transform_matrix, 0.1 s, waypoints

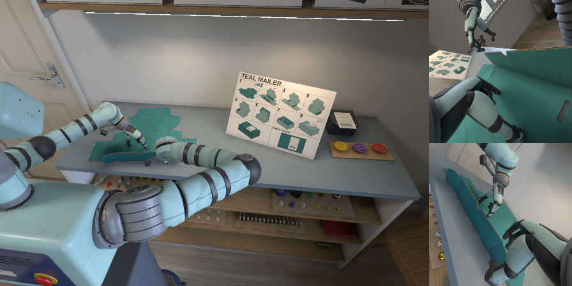R 457 -126 66, 14 8 -99, 87 47 16, 31, tips 13 10 91, 13 70 91, 5 37 62. L 551 25 13, 0 -2 -100, 13 99 -2, 54, tips 16 8 102, 13 -81 106, 5 -37 63. Base. Camera -190 -430 820, 70 9 -71, 12 -99 -1
right matrix: -0.478 0.868 0.136 0.457 0.878 0.472 0.079 -0.126 0.005 0.157 -0.988 0.066; gripper: 0.031; thumb: 0.013 0.010 0.091; index: 0.013 0.070 0.091; middle: 0.005 0.037 0.062
left matrix: -0.992 0.129 0.004 0.551 0.129 0.991 -0.020 0.025 -0.006 -0.020 -1.000 0.013; gripper: 0.054; thumb: 0.016 0.008 0.102; index: 0.013 -0.081 0.106; middle: 0.005 -0.037 0.063
base: 0.000 0.000 0.000

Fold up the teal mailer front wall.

right matrix: -0.490 0.861 0.134 0.459 0.872 0.483 0.081 -0.126 0.005 0.157 -0.988 0.065; thumb: 0.013 0.009 0.091; middle: 0.005 0.036 0.062
left matrix: -0.992 0.125 0.000 0.551 0.125 0.992 -0.009 0.025 -0.001 -0.009 -1.000 0.005; gripper: 0.040; thumb: 0.017 0.006 0.103; index: 0.015 -0.077 0.107; middle: 0.005 -0.036 0.062
base: 0.000 0.001 0.000
